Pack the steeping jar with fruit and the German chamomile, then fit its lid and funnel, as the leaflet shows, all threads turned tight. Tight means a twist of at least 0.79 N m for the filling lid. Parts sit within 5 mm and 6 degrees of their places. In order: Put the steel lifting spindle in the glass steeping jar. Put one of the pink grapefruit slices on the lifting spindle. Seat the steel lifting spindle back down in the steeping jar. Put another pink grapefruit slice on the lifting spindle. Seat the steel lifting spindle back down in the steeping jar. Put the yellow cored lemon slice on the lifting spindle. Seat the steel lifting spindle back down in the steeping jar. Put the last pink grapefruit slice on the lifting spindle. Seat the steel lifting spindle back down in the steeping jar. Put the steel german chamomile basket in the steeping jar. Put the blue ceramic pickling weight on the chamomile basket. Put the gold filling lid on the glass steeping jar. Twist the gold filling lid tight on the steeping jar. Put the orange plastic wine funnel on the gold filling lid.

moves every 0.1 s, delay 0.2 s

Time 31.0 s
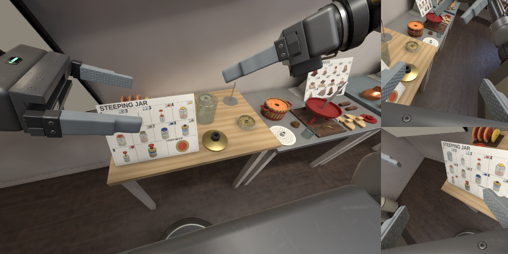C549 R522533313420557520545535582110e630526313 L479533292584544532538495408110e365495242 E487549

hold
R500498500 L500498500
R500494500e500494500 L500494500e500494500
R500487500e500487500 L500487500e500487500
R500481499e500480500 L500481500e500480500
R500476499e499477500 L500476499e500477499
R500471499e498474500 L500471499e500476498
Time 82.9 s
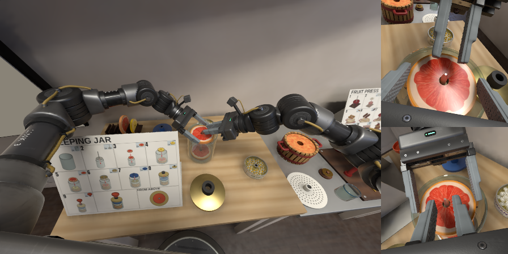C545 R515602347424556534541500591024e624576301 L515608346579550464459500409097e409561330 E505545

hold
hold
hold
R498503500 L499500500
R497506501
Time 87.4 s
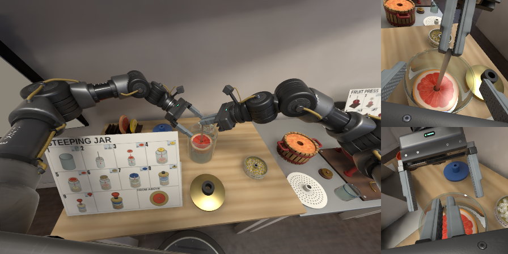C545 R512598348424556533541501591008e621574304 L506598350579550465459500409110e403554329 E505545

R500515499 L494495502
R500509499
R500504499
hold
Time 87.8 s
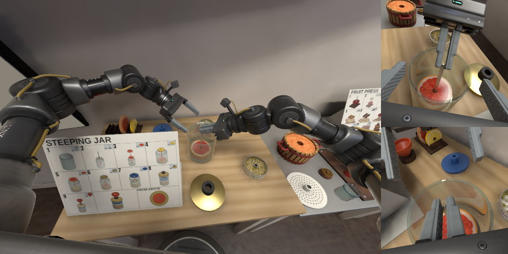C545 R512605348424556533541501591008e621579302 L504595352579550465459500409110e402552328 E505545

hold
R500501500500500500516 L494502503501499504481
L488505506502497508500
L480508509504496513500
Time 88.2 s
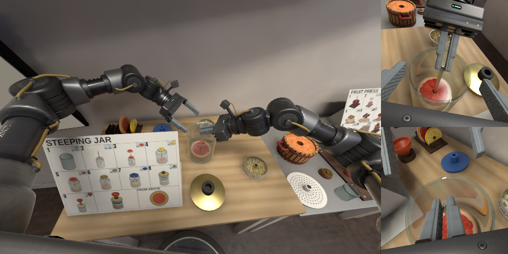C545 R512605348424556534541500591008e621579302 L503596352578551465459499409110e402552328 E505545

L475511510505495516500
L471512513505495519500
R501499499 L470512513505494520500
R509494496 L470511514505494520500
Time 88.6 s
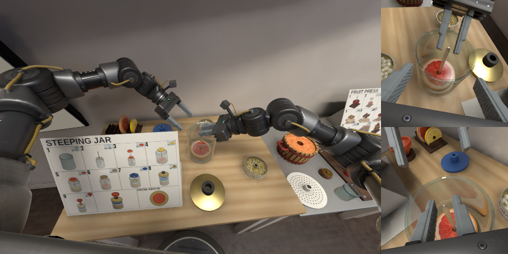C545 R512606348424556534541501591024e621579302 L494600356569567473466497406091e401544327 E505545

R519488492 L469511514506494520500
R530482487 L469510514506495519500
R536480483e533480477 L469510513505495519500
R534483484e530482477 L469510513505495520500e514478499
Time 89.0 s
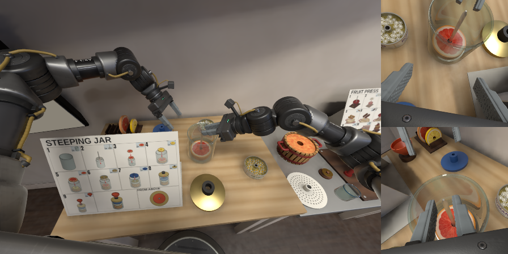C545 R518602345424556534541501591024e627577299 L482604361551585483474496403091e404535327 E505545

R526488488 L469510513505494520500e516479500
R514494493 L468510514506494520500
L468510514506494519500
L467510514506495520500
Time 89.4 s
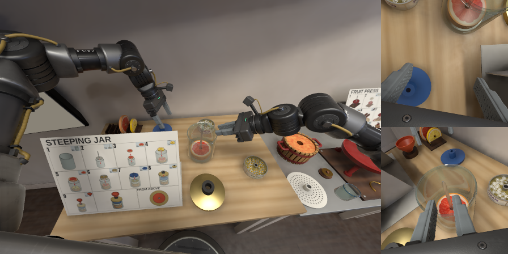C545 R529597341424556534541500591024e636571291 L470608367528596492483497402091e408527327 E505545

L468509513505494520500
L468508513505494520500
L469508512505494519500
L468508513506495520500
